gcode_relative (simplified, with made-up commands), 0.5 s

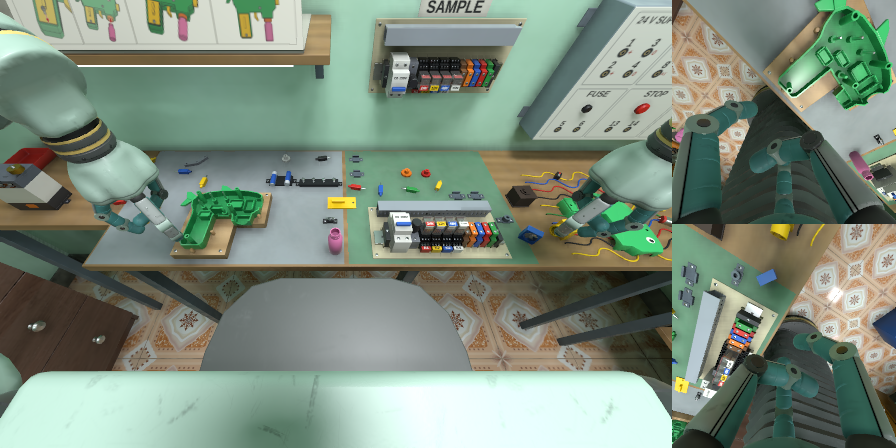R 326 -400 149, 0 0 -100, -100 0 0, 30, tips 0 27 106, 18 11 146, -18 10 146. L 340 303 140, -2 -1 -100, 98 -22 -1, 59, tips 0 -27 106, 37 -21 146, -37 -21 147. Base. Head 0 55. Camera 96 0 476, 58 0 -82, 0 -100 0

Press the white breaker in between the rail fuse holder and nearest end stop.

T1 G91 G1 X0.0 Y0.3 Z0.2
T2 G91 G1 X-9.1 Y74.8 Z6.6 A-0.2 B-0.7 C9.3 S59.0
